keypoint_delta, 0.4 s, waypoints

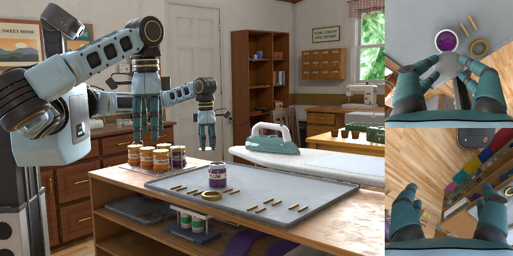R -103 131 885, 0 100 0, 0 0 100, 112, tips 19 -66 131, 19 66 131, -19 66 131, -19 -66 131. L 46 273 1436, 1 100 -1, 7 -1 -100, 35, tips 19 25 131, 19 -26 131, -19 -27 131, -19 27 130. Base. Camera 445, -1 14 99, 100 4 0

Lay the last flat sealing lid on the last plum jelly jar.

R499500500500499500500499500t500500500i500500500m500500500r500500500 L508500502499501516495501486t499491497i500514496m500512497r500489497 B500500500
